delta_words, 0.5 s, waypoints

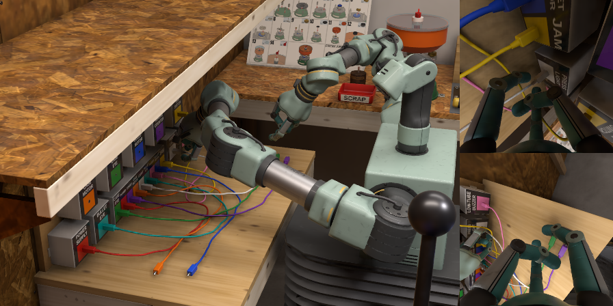R 112 771 1807, -49 81 31, 68 59 -43, 28, tips 0 28 103, 17 10 147, -17 10 147. L -134 803 1760, -43 78 45, -87 -49 1, 28, tips 0 -28 102, 16 -10 147, -17 -9 147. Base. Camera 846, 0 42 91, 100 1 0

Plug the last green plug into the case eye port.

R left 5 down 3 near 25 cw 25 open 1i500500499m500500500 L right 20 up 26 near 138 tipnear 6 ccw 21 tipright 2 open 1t500500500i500500499m500500499 B500500500
